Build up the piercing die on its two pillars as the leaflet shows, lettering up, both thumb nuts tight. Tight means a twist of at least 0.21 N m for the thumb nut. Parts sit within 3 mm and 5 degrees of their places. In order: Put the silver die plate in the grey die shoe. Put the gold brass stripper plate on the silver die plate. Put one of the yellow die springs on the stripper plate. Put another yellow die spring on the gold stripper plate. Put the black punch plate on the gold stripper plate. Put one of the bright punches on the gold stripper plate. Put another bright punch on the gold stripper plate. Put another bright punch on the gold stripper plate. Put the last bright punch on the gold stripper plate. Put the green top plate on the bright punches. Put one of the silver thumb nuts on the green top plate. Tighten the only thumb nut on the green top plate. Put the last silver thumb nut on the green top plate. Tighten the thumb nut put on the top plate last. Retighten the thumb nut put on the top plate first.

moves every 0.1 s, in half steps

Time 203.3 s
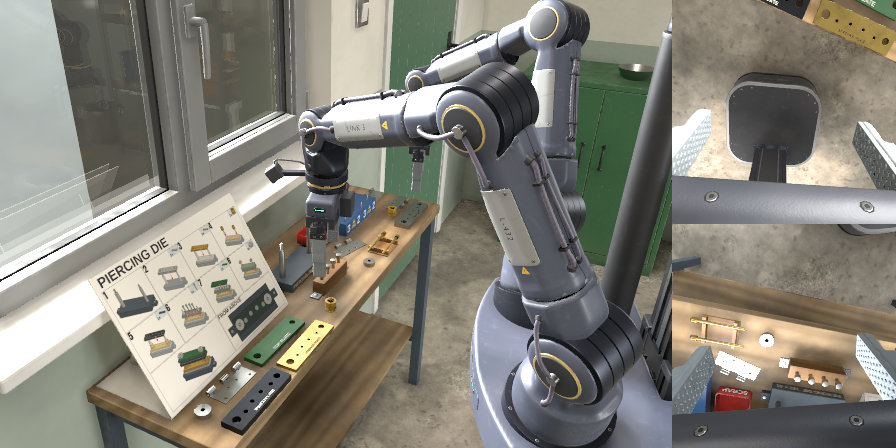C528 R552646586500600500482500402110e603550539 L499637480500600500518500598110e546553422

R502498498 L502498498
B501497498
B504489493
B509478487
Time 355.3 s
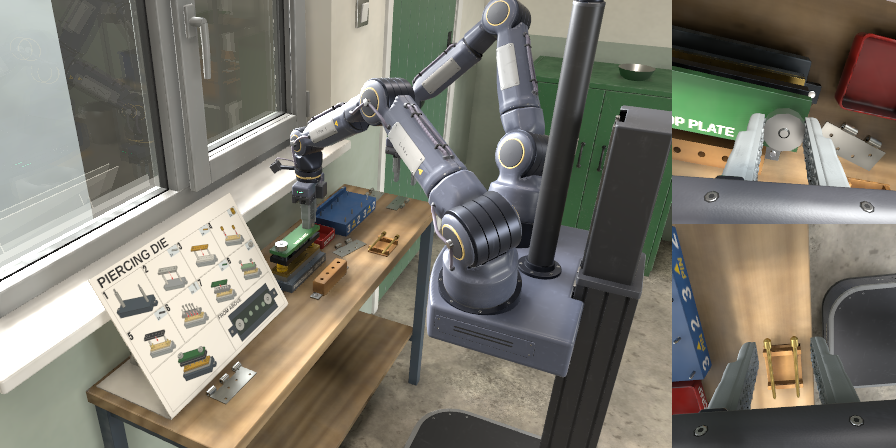C528 R552675649500600500589500454040e605561631 L486688608500600500544500590029e529589555

L500498498500612500500e480500488
L500498498500610500500
L500498498500608500500
L500498498500610500500
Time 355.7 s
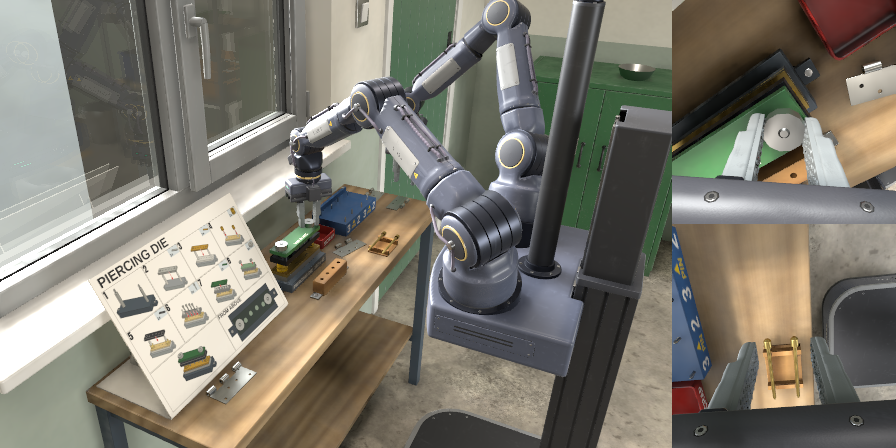C528 R552675649500600500589500454040e605561631 L486688607500600500592500540029e524589552

L500498498500612500500
L500498498500610500500
L500498498500610500500
L502498498500612500500
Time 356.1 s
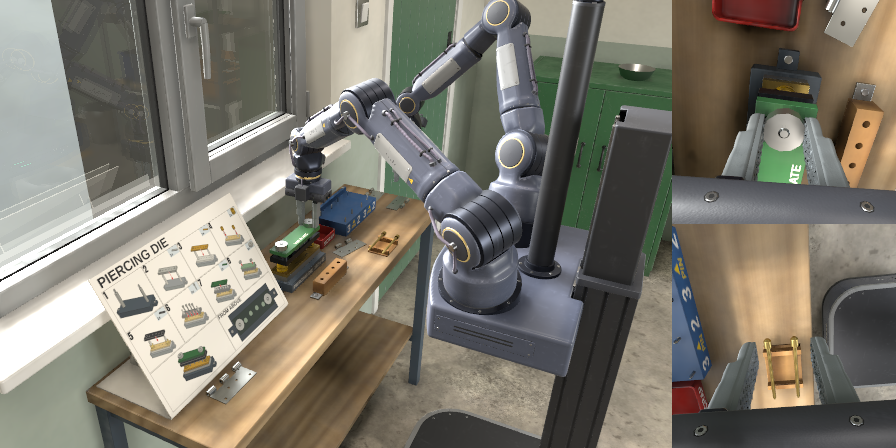C528 R552675649500600500589500454040e605561631 L486688607500600500586500449029e519590548

L502498498500610500500
L502498498500610500500
L502498498500612500500
L502498498500612500500
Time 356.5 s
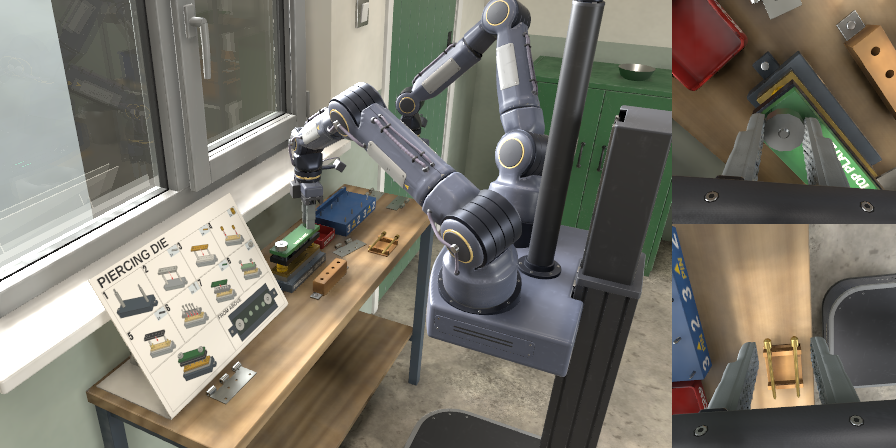C528 R552675649500600500589500454040e605561631 L486688608500600500521500402029e514591544

L502498498500610500500
L502498498500612500500e484512490
L502498498500610500500
L503498497500610500500
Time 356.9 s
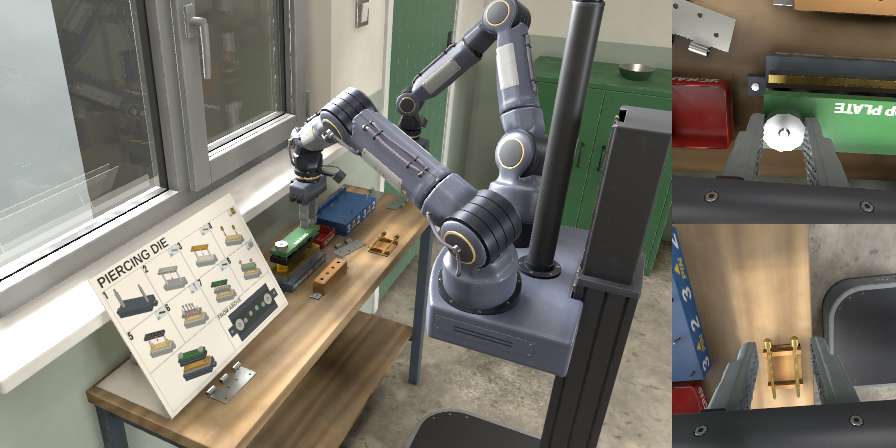C528 R552675649500600500589500454040e605561631 L486688608500600500442500418029e510594542

L503498497500604500500
L503498497500564500500
L503498497500522500500
hold
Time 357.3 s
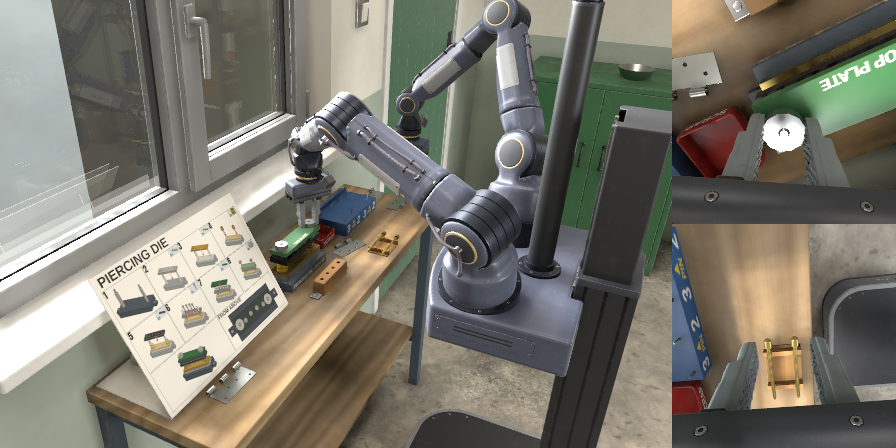C528 R552675649500600500589500454040e605561631 L486688608500600500415500447029e507595540

hold
L503498497500492500513
L503498497500480500500
L503498497500448500500
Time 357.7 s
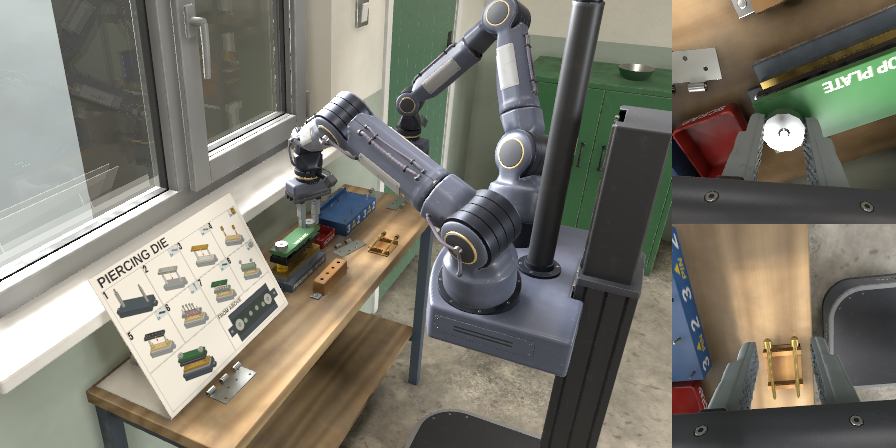C528 R552675649500600500589500454040e605561631 L486688608500600500421500438033e508595540

L503498497500416500500
L500498498500398500500
L498498498500398500500
L498498498500398500500
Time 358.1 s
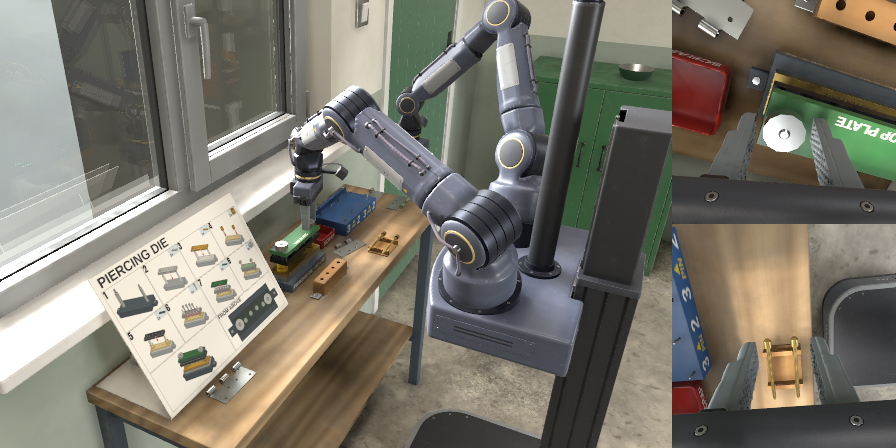C528 R552675649500600500589500454040e605561631 L486688608500600500483500401042e511593542

L500498498500398500500
L501498496500396500500
L501498496500396500500
L500498498500400500500
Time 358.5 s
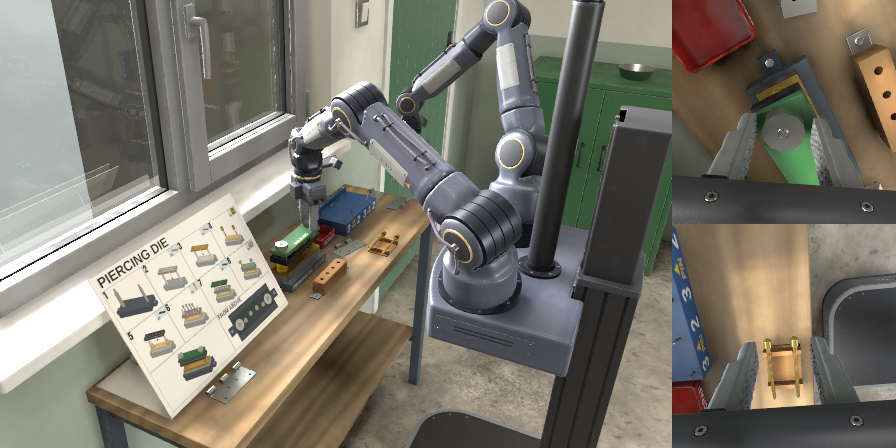C528 R552675649500600500589500454040e605561631 L486688608500600500558500418042e515591545

L502498498500400500500
L500498498500400500500e524496520
L500498498500406500500
L500498498500442500500
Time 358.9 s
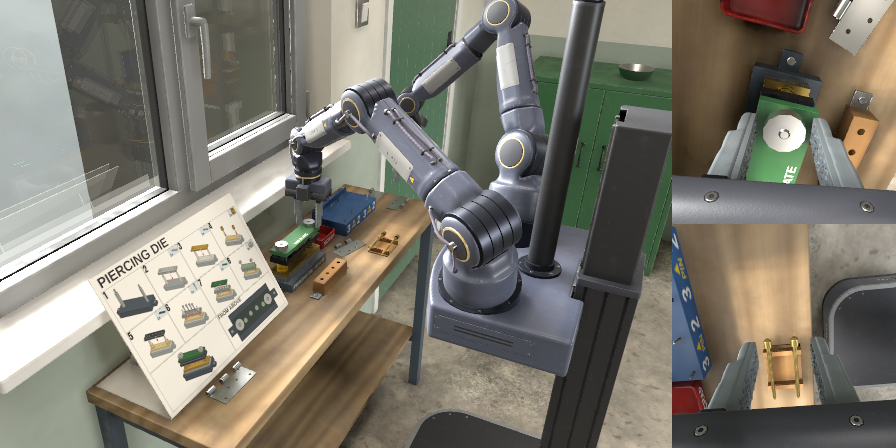C528 R552675649500600500589500454040e605561631 L486688608500600500597500474042e520590549

L501500496500476500500
hold
hold
L502498498500502500460
L502498498502502500460
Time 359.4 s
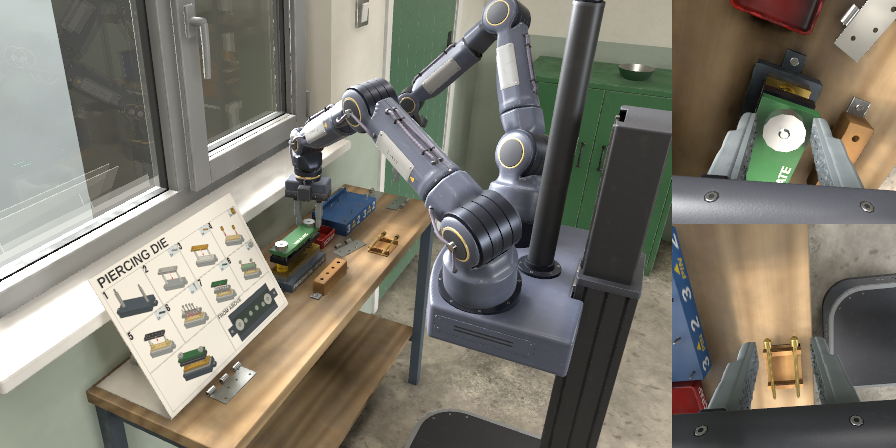C528 R552675649500600500589500454040e605561631 L486688608500600500598500478042e520590549

L500498498502500500460
L501498496500500500468
L501498496500508500500
L501498496500540500500
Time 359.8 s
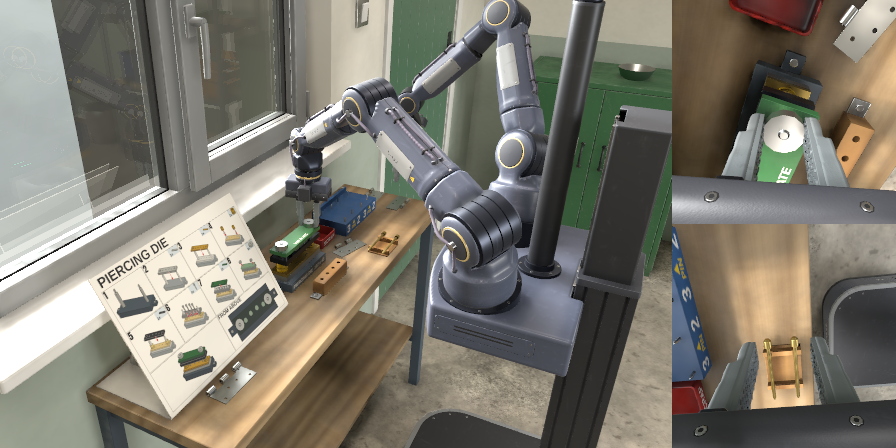C528 R552675649500600500589500454040e605561631 L486688608500600500597500476029e520589549

L501498496500576500500
L501498496500592500500
L501498496500594500500
L501498496500584500500
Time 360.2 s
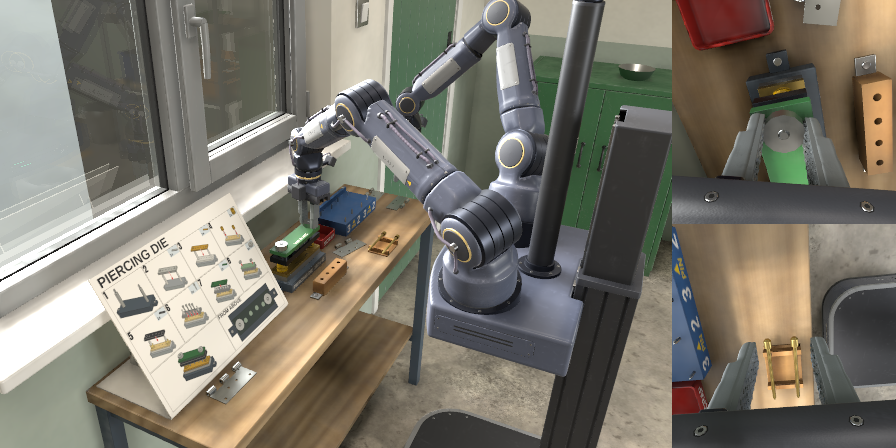C528 R552675649500600500589500454040e605561631 L486688608500600500571500430029e516590546

L500498498500570500500
L500498498500566500500
L500498498500564500500
L500498498500562500500
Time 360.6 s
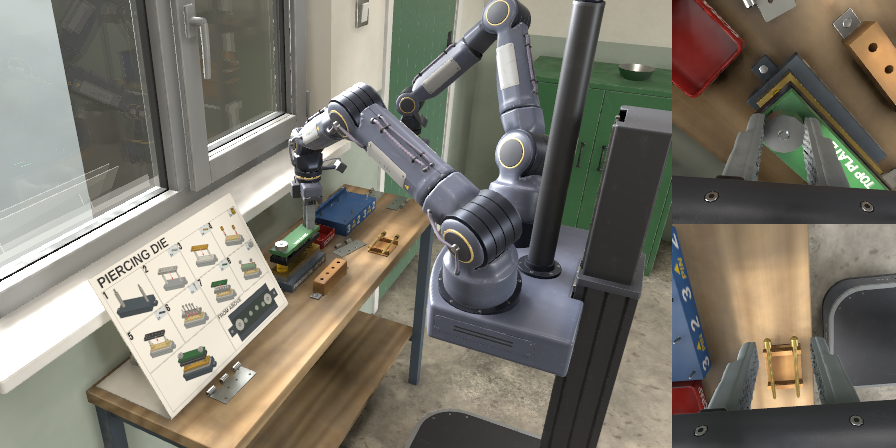C528 R552675649500600500589500454040e605561631 L486688608500600500520500402029e513592544

L500498498500566500500
L500498498500564500500
L500498498500564500500
L500498498500564500500
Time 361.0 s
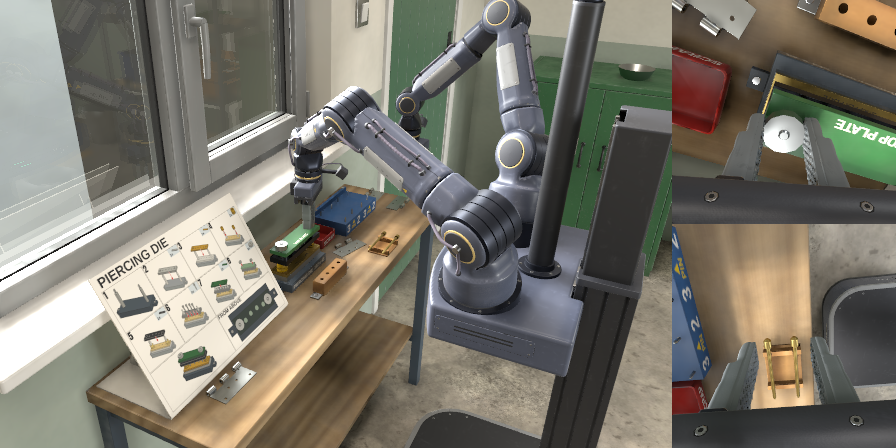C528 R552675649500600500589500454040e605561631 L486688608500600500472500404029e511593542

L500498498500562500500
L500498498500548500500
L500498498502532500500
L500498498502524500500
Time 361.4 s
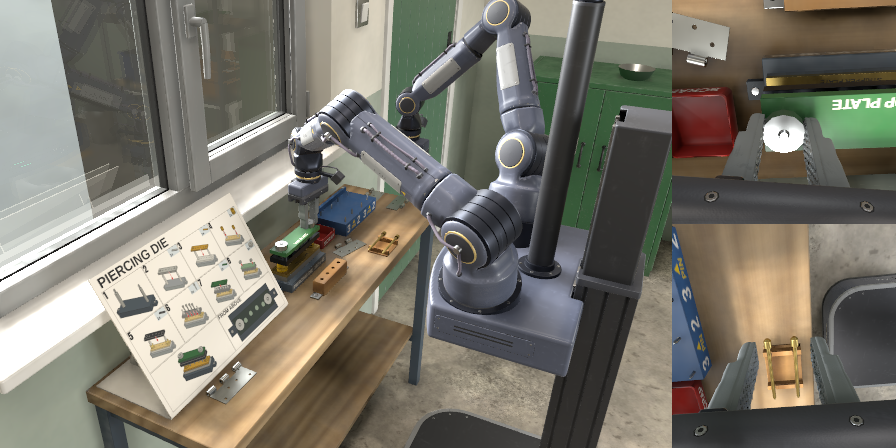C528 R552675649500600500589500454040e605561631 L486688607500600500441500419029e509594541

L500498498500522500500
L500498498500522500500
L500498498500522500500
L500498498500524500500
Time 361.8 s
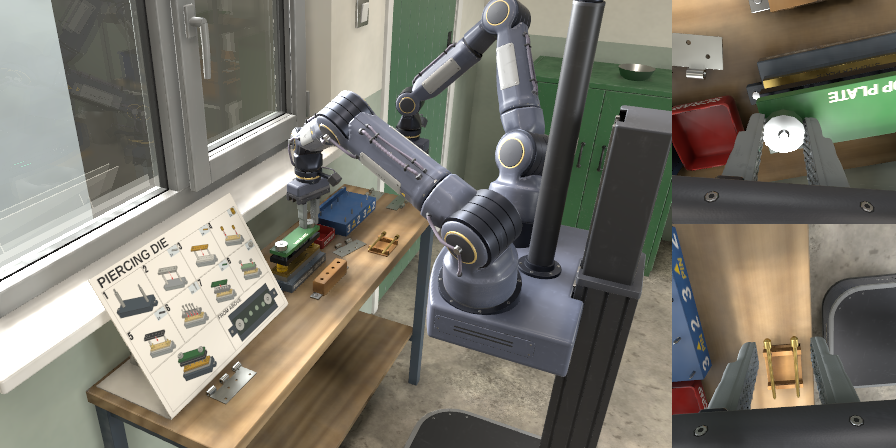C528 R552675649500600500589500454040e605561631 L486688607500600500429500429029e508595540

L500498498502524500500
L500498498502522500500
L500498498500522500500
L500498498500500500500
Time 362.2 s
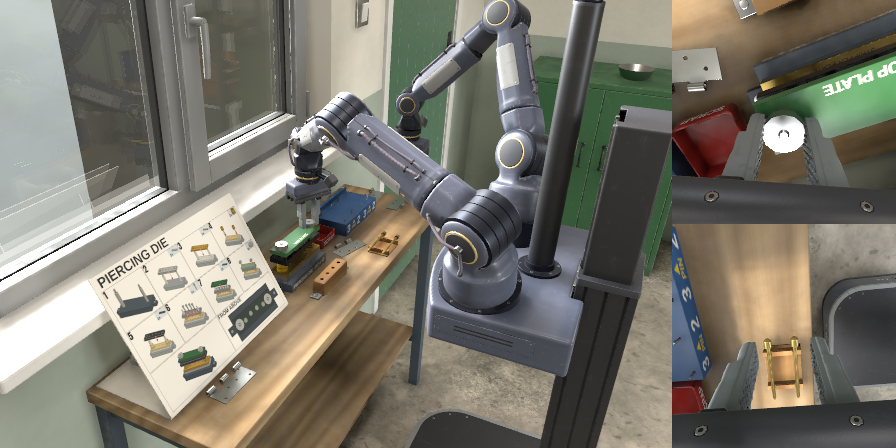C528 R552675649500600500589500454040e605561631 L486688607500600500419500442029e507595540

hold
hold
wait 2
L500498498500498500515
hold
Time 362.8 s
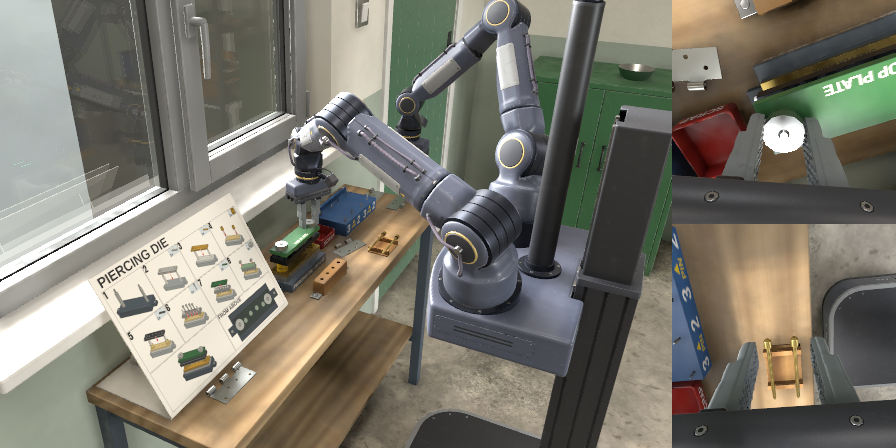C528 R552675649500600500589500454040e605561631 L486688607500600500421500439029e507595540

hold
hold
L503498497500498500500
hold
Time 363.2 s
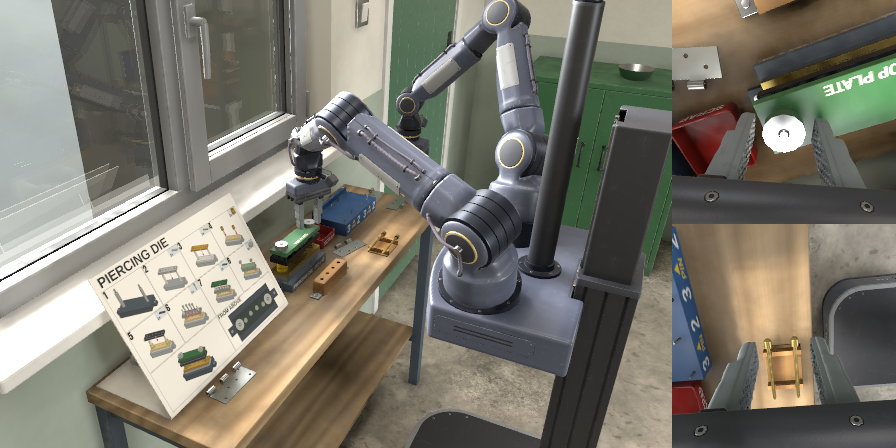C528 R552675649500600500589500454040e605561631 L486688607500600500421500438044e507595540

hold
L500488498
L500472498
L499462494502486500500
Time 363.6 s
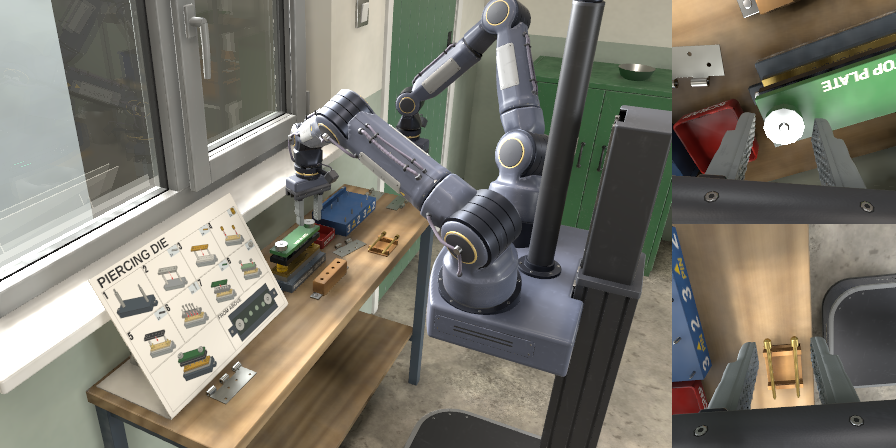C528 R552675649500600500589500454040e605561631 L486685608500600500422500437044e508594539

L498460489500466500500
L495466485500438500500
L492474482500412500500
L491482477500396500500
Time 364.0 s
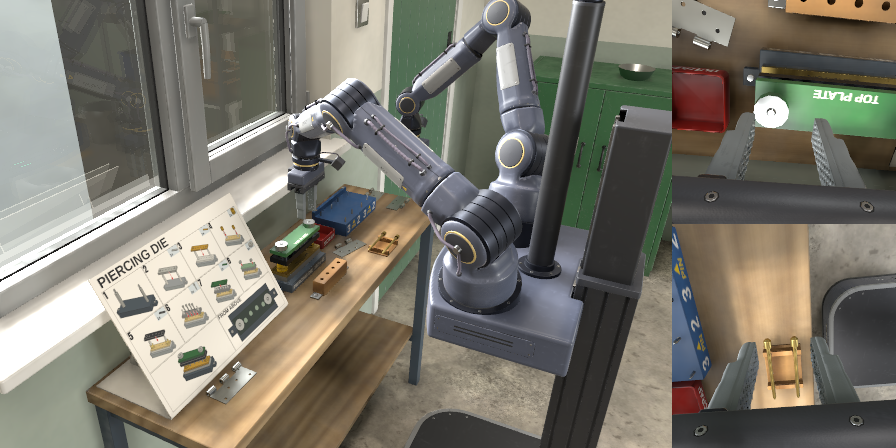C528 R552675649500600500589500454040e605561631 L485678604500600500465500406044e510588537

L489486475500392500500
L487488473500394500500
L488490471500392500500
L489492473500394500500
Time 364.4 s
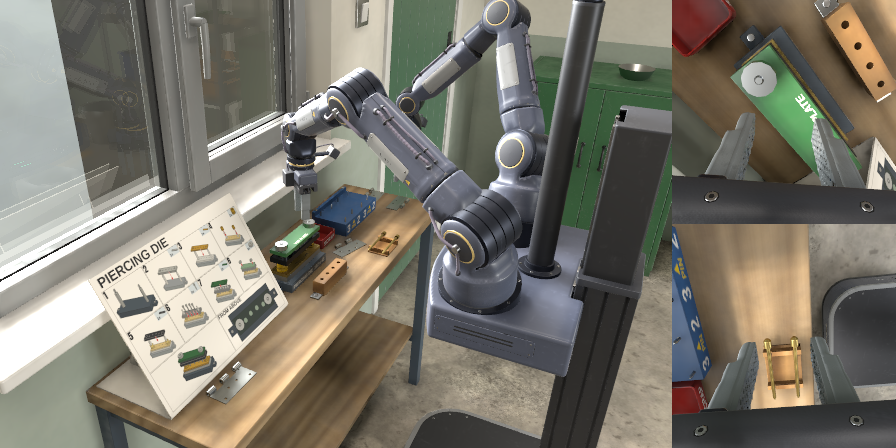C528 R552675649500600500589500454040e605561631 L482676599500600500543500410044e513583536

L487494473500394500500
L488496471500394500500
L488496471500392500500
L488498471500392500500
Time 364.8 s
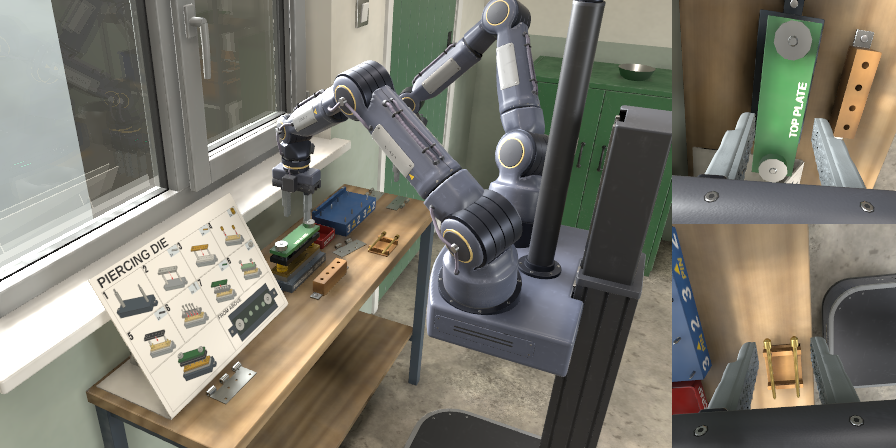C528 R552675649500600500589500454040e605561631 L479676593500600500595500468044e516579536

L487498473500394500500e521488509
L487498473500394500500e520490511
L488498471500392500500e518492510
L488500471500392500500
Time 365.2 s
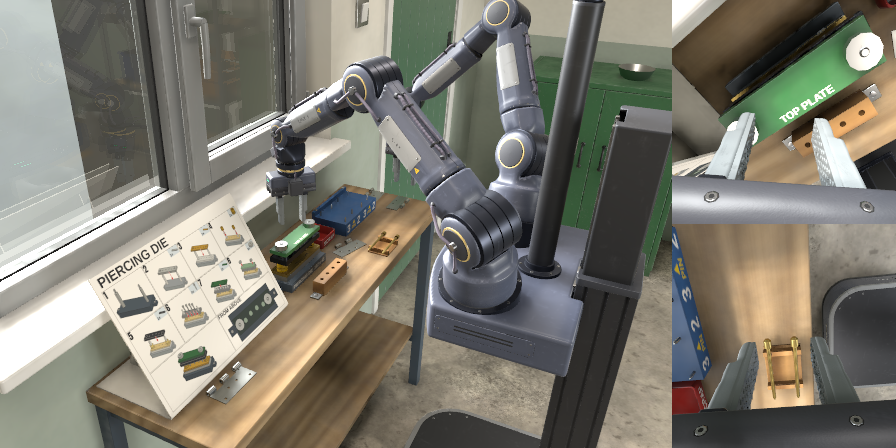C528 R552676649500600500589500454040e605561631 L476676588500600500589500546044e520576537

L487502473500392500500
L487502473500392500500
L488504471500394500500
L488508471500394500500
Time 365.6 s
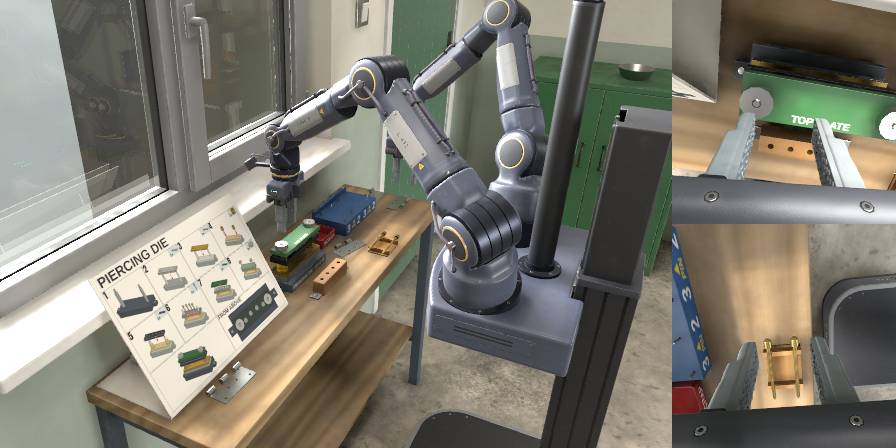C528 R552675649500600500589500454040e605561631 L473677582500600500528500596044e524575540

L489510473502392500500
L491514477502394500500
L492518480500394500500
L493526484500422500500e508522528
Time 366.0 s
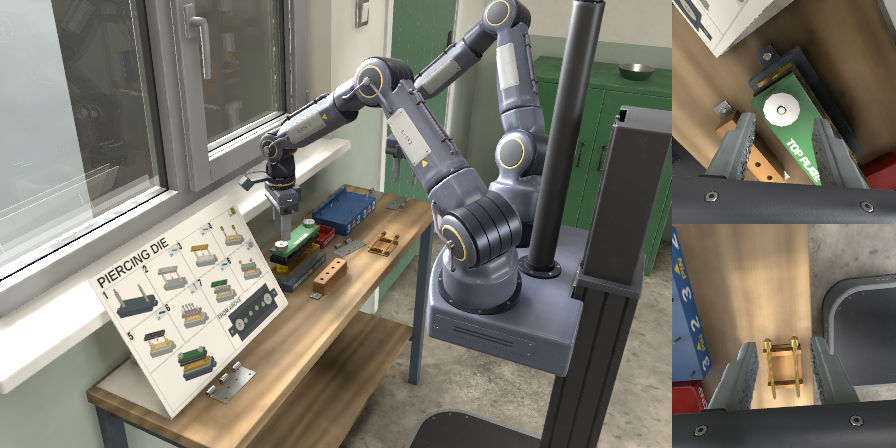C528 R552675649500600500589500454040e605561631 L471680578500600500452500588044e526577543

L496534489500462500500
L499536494500490500500
L501532496
L501518496
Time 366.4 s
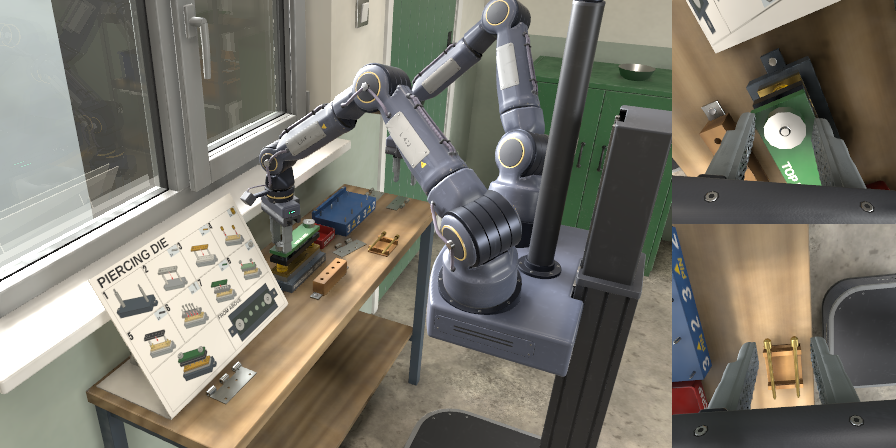C528 R552675649500600500589500454040e605561631 L471688577500600500444500583044e526581547

L500506498
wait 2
L500498498500500500460
L500498498500500500460
L501498496500500500460
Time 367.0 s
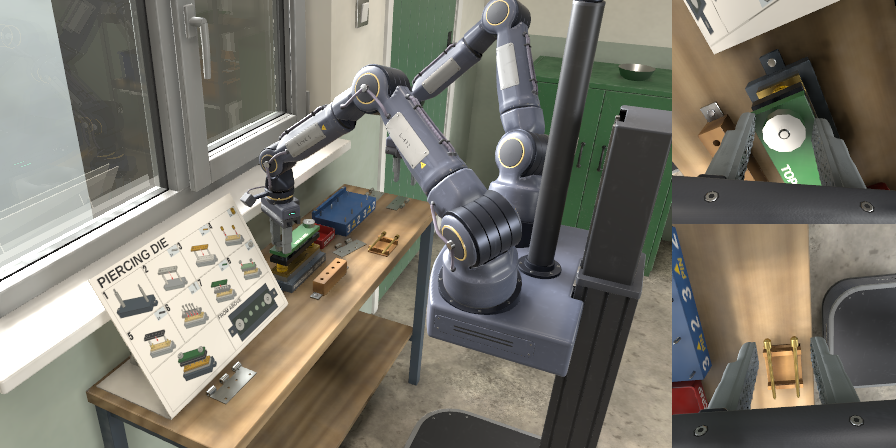C528 R552675649500600500589500454040e605561631 L471688577500600500445500583044e525582547

hold
L502498498500500500463
hold
L503498497500502500500
L503498497500530500500
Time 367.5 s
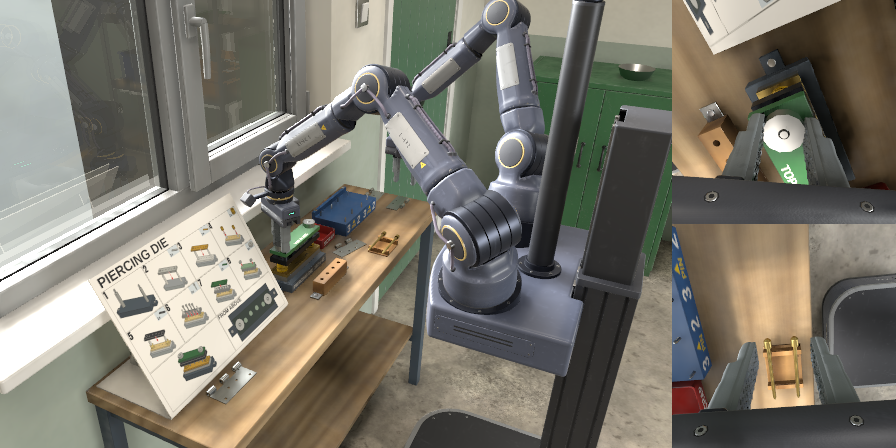C528 R552675649500600500589500454040e605561631 L470688577500600500445500583029e525581547

L503498497500570500500
L503500497500596500500
L503500497500602500500
L503500497500602500500
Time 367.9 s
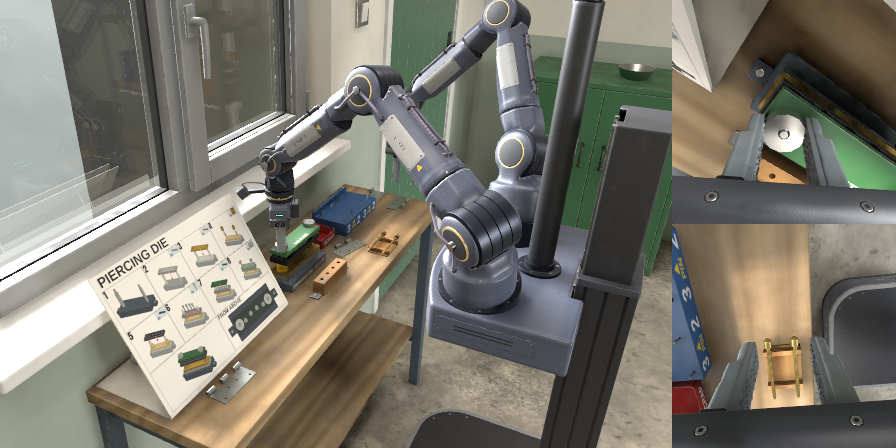C528 R552675649500600500589500454040e605561631 L470688577500600500503500600029e521580542

L503498497500602500500
L503498497500604500500
L503498497500604500500
L503498497500604500500
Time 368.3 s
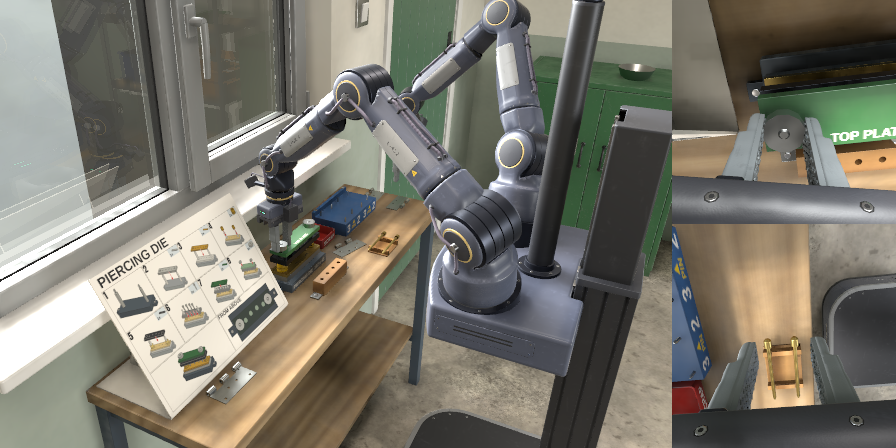C528 R552675649500600500589500454040e605561631 L470688577500600500570500571029e516579536

L503498497500602500500
L503498497500580500500
L503498497500548500500
L503498497500532500500
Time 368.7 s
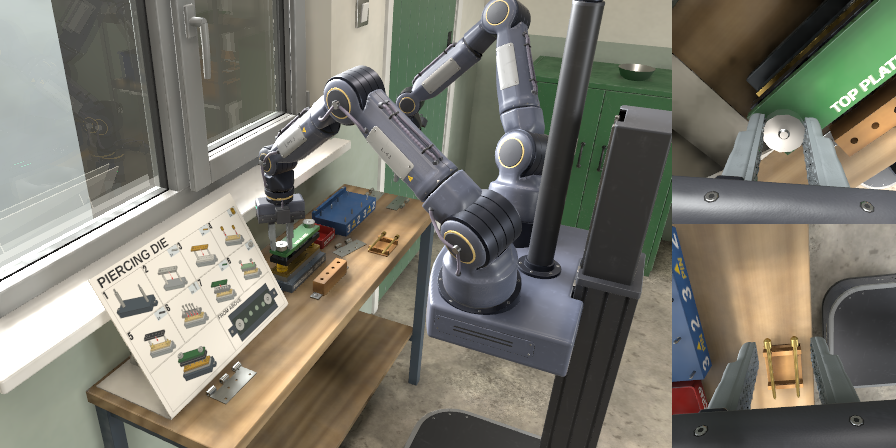C528 R552675649500600500589500454040e605561631 L470688577500600500597500523029e512580532

L503498497500526500500
L503498497500524500500
L503498497500524500500
L501498496500526500500e498504500
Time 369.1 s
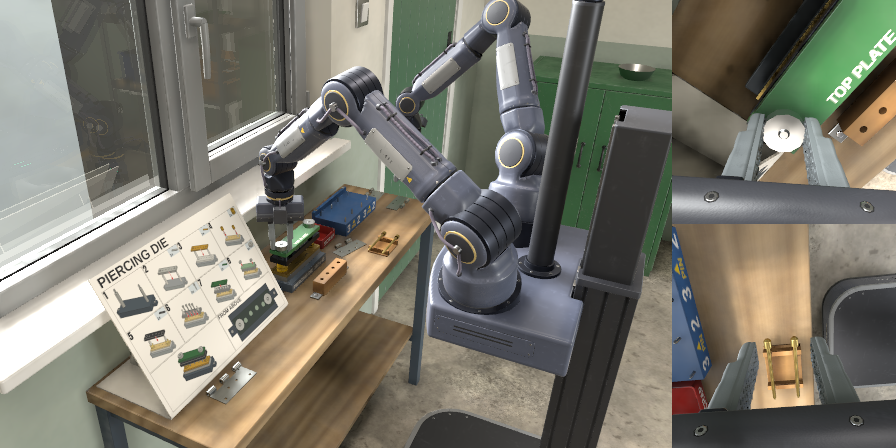C528 R552675649500600500589500454040e605561631 L470688577500600500600500506029e511580531

L501498496500526500500
L501498496500524500500
L501498496500524500500
L501498496500526500500
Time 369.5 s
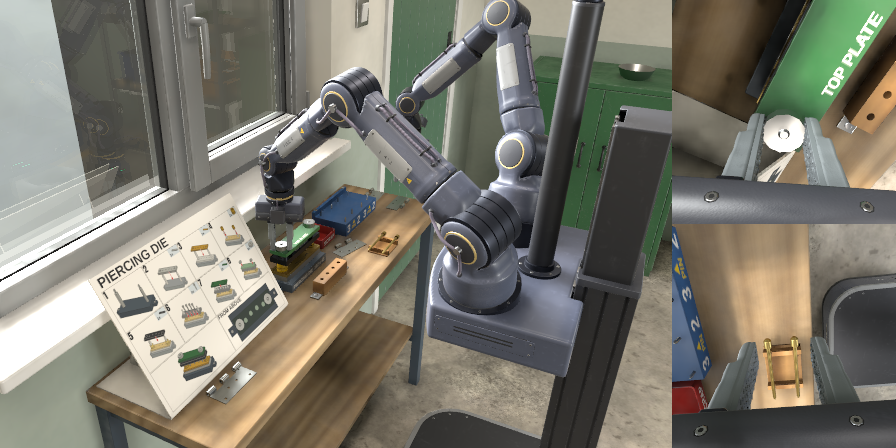C528 R552675649500600500589500454040e605561631 L470688577500600500600500492029e510580530

L501498496500526500500
L501498496500524500500
L501498496500524500500
L500498498500498500500
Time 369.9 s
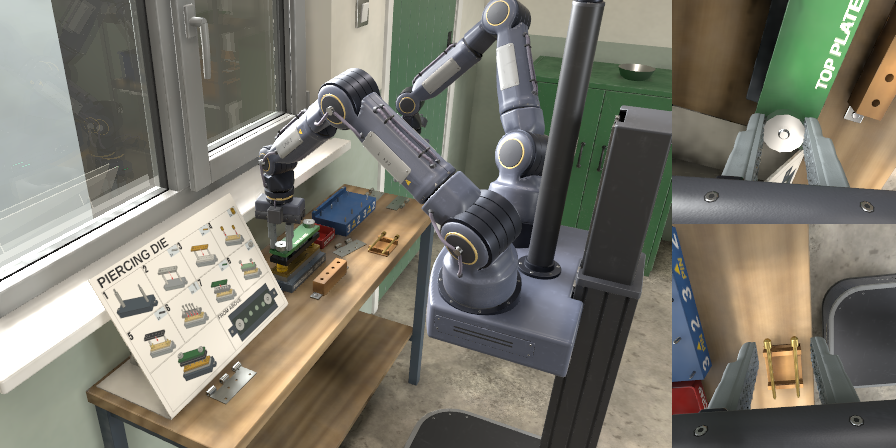C528 R552675649500600500589500454040e605561631 L470688577500600500596500473029e509581529

hold
hold
hold
hold
L500498498500514500500
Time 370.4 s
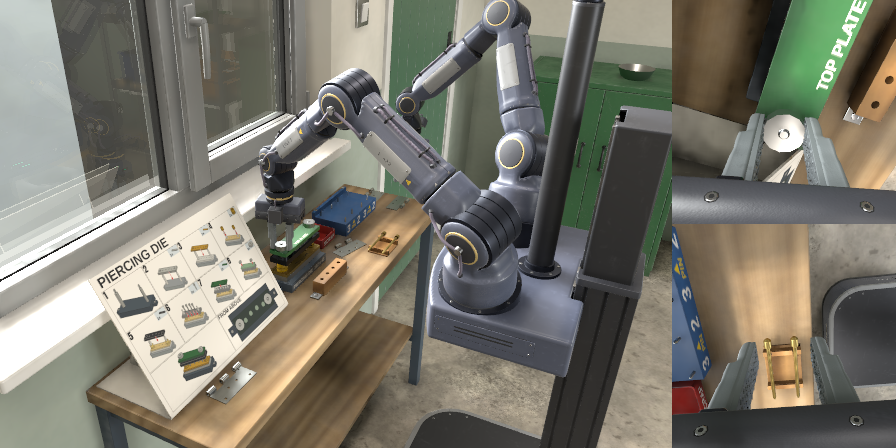C528 R552675649500600500589500454040e605561631 L470688577500600500597500477029e509581529

L500498498500530500500
L500498498500540500500
L500498498500542500500
L500498498500536500500
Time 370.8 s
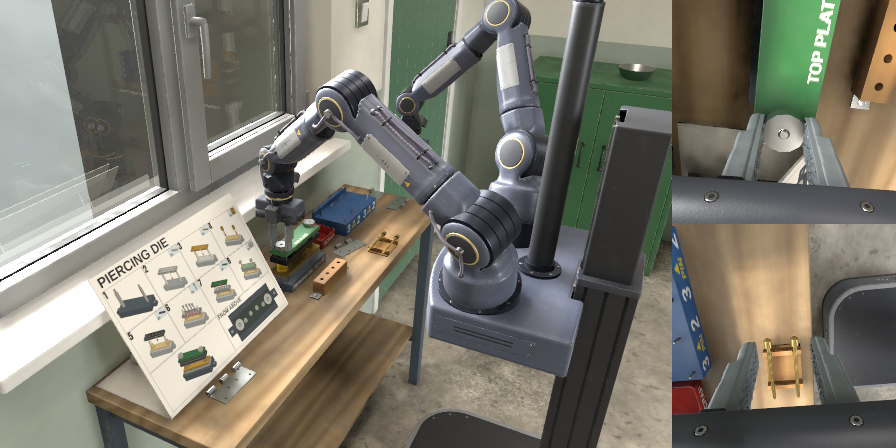C528 R552675649500600500589500454040e605561631 L470688577500600500589500455029e508581528

L500498498500528500500
L500498498500518500500
hold
hold
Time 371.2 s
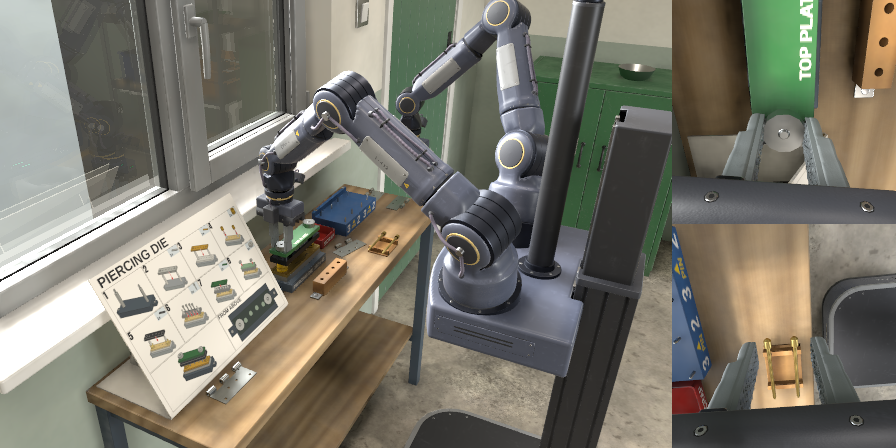C528 R552675649500600500589500454040e605561631 L470688577500600500583500444029e507582527

L500498498502502500521
hold
hold
hold
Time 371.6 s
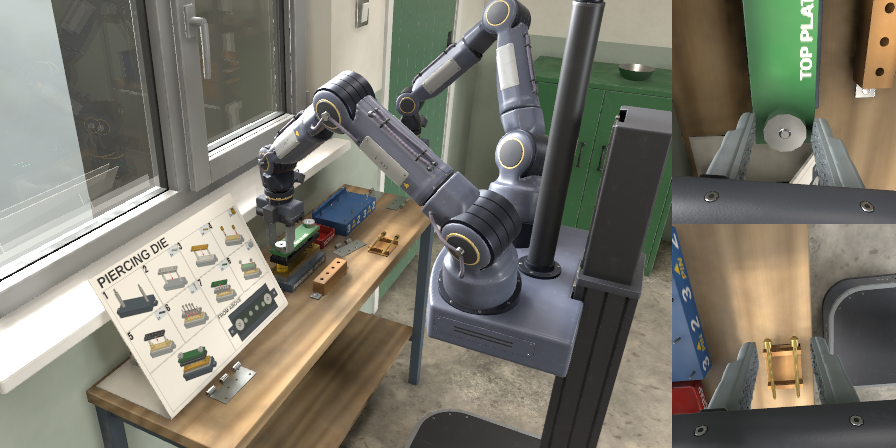C528 R552675649500600500589500454040e605561631 L470688577500600500583500444050e507582527

L503500497500502500500
hold
L502496498
L500484498
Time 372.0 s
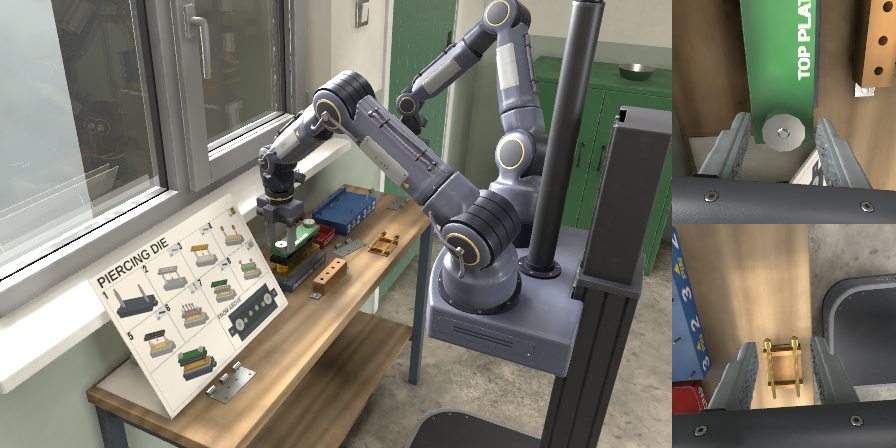C528 R552675649500600500589500454040e605561631 L471688577500600500582500443050e507581526

L500466498
L507442495
L514422491
L533418479
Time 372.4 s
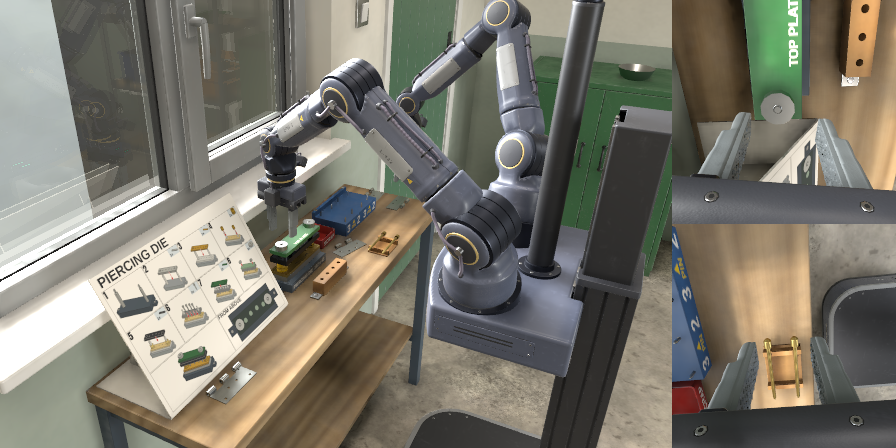C528 R552675649500600500589500454040e605561631 L472675576500600500582500443050e510575523

L552424468
L566438461
L573450456
L566462459
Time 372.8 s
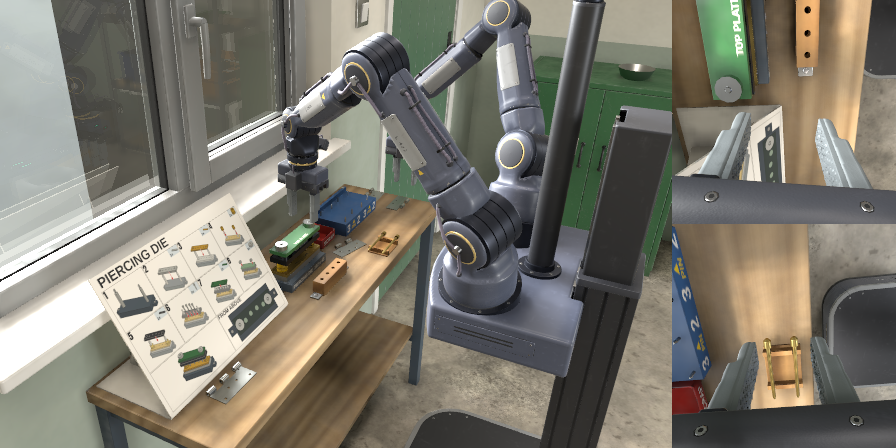C528 R552675649500600500589500454040e605561631 L487662568500600501582501443050e520562513

L557468465
L540478474
L526486483
L512494490
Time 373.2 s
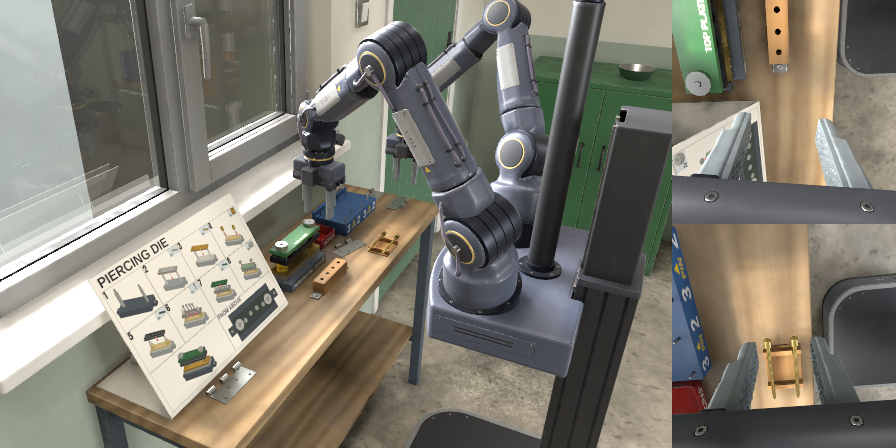C528 R552675649500600500589500454040e605561631 L494658563500600501582501443050e526556506

L505498497
hold
hold
hold
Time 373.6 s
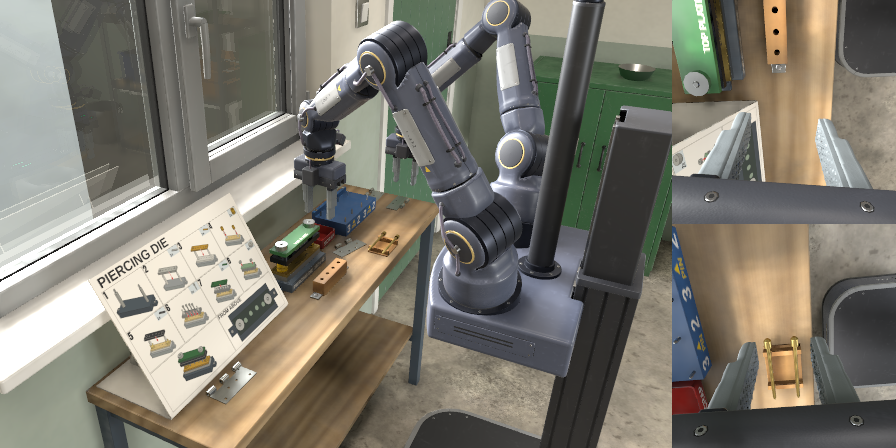C528 R552675649500600500589500454040e605561631 L494658563500600500582500443050e526556506

hold
hold
hold
hold
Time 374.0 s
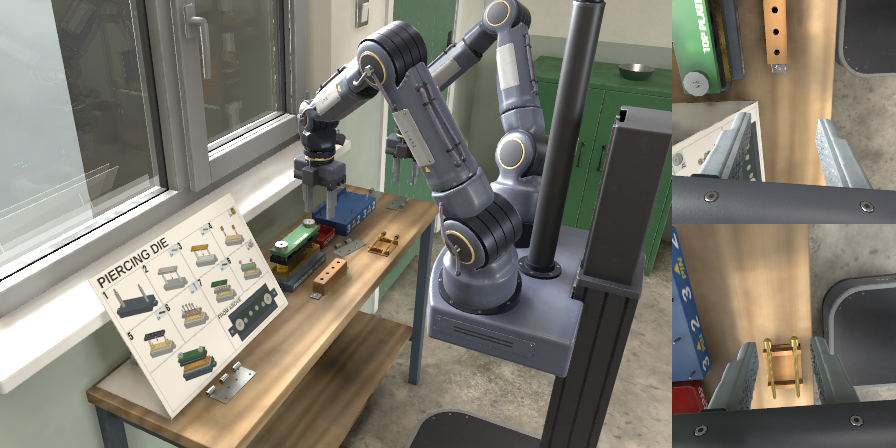C528 R552675649500600500589500454040e605561631 L494658563500600500582500443050e526556506

done
